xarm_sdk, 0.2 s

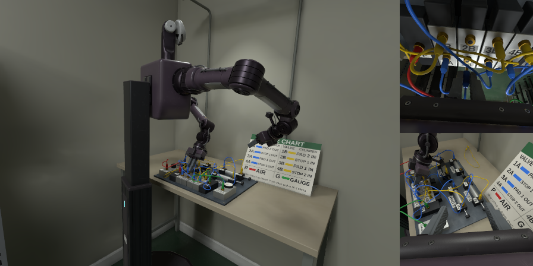R 399 -316 1129, 10 82 -56, 99 -6 9, 70. L 176 -40 945, -55 -18 -81, 31 -95 0, 12. Base. Camera -381 -991 1339, 54 83 -16, 84 -54 4
right.set_servo_cartesian([398.6, -316.1, 1129.1, 170.4, -55.4, 94.4])
right.set_gripper_position(538)
left.set_servo_cartesian([175.5, -40.2, 944.8, 179.9, 35.5, 18.1])
left.set_gripper_position(90)
base.move(0.0, 0.0, 0.0)

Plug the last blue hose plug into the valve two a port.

right.set_servo_cartesian([398.6, -315.9, 1129.3, 170.4, -55.3, 94.4])
left.set_servo_cartesian([176.5, -39.7, 942.3, 179.9, 35.4, 18.1])
left.set_gripper_position(2)
base.move(0.0, 0.1, 0.0)
